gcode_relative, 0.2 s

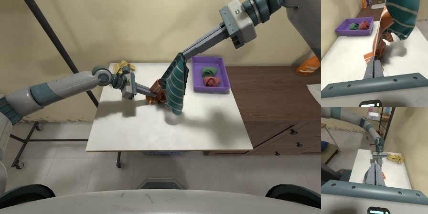R 508 -86 1175, 3 76 -65, 100 -4 -1, 2. L 583 34 886, 14 -77 -62, -98 -17 -1, 2. Base. Head 0 56. Camera 127 0 1447, 56 0 -83, 0 -100 0

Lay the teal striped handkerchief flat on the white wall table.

T1 G91 G1 X0.0 Y0.0 Z0.0 A0.0 B0.0 C0.0 S0.0
T2 G91 G1 X0.8 Y1.4 Z-1.7 A-0.2 B0.4 C-0.1 S2.7
